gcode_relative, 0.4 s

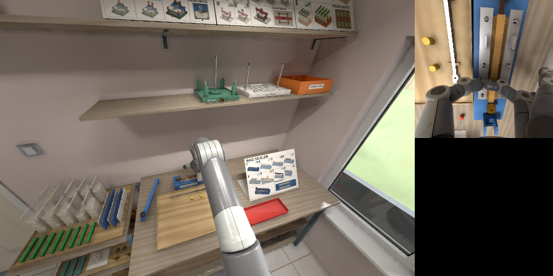R 753 -13 75, 5 1 -100, 100 -1 5, 0, tips 0 -13 157, 30 116 164, 0 9 159, -30 116 164. Base. Camera 26 131 886, 81 -25 -53, -29 -96 0

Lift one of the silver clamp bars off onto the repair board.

G91 G1 X-0.2 Y0.1 Z4.2
M100 (thumb) 0.0 1.8 -0.1
M100 (index) 0.0 -9.6 6.2
M100 (middle) 0.0 -1.0 0.3
M100 (ring) 0.0 -9.5 6.2
